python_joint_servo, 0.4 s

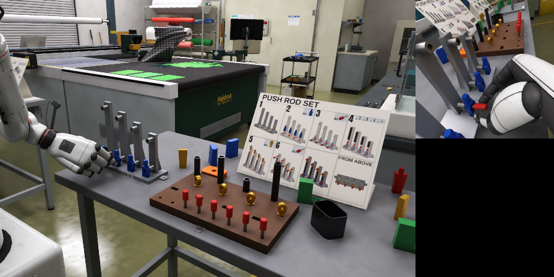R joints -52 50 99 137 -80 51, 603 288 16, 76 -2 -65, -3 -100 1, 1, tips 22 51 176, 23 83 178, 9 64 89, -14 61 80, -31 59 72. Torso joints 575. Base. Camera -53 -539 462, 79 51 -33, 55 -83 2
arm.servo_j([-0.901, 0.865, 1.724, 2.385, -1.400, 0.894])
arm.gripper.move(0.001)
arm.move_thumb(0.022, 0.051, 0.176)
arm.move_index(0.023, 0.083, 0.178)
arm.move_middle(0.009, 0.064, 0.089)
arm.move_ring(-0.014, 0.061, 0.080)
arm.move_little(-0.031, 0.059, 0.072)
torso.move(0.575)
base.move(0.000, 0.000, 0.000)

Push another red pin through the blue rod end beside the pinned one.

arm.servo_j([-0.895, 0.870, 1.715, 2.377, -1.397, 0.889])
arm.gripper.move(0.000)
arm.move_thumb(0.024, 0.063, 0.172)
arm.move_index(0.024, 0.070, 0.174)
arm.move_ring(-0.015, 0.060, 0.079)
arm.move_little(-0.030, 0.059, 0.072)
